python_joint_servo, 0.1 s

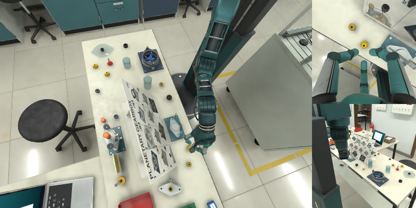R joints -46 32 85 20 -69 150, 446 436 97, 14 17 -98, -24 -95 -20, 31, tips 0 -24 153, 21 12 152, -21 12 152. Torso joints 681. Base. Camera 681 379 787, -24 -29 -93, -86 51 6
arm.servo_j([-0.806, 0.551, 1.480, 0.354, -1.198, 2.618])
arm.gripper.move(0.031)
arm.move_thumb(0.000, -0.024, 0.153)
arm.move_index(0.021, 0.012, 0.152)
arm.move_middle(-0.021, 0.012, 0.152)
torso.move(0.681)
base.move(0.000, 0.000, 0.000)

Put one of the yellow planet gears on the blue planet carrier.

arm.servo_j([-0.811, 0.626, 1.299, 0.344, -1.183, 2.609])
arm.move_thumb(0.000, -0.024, 0.152)
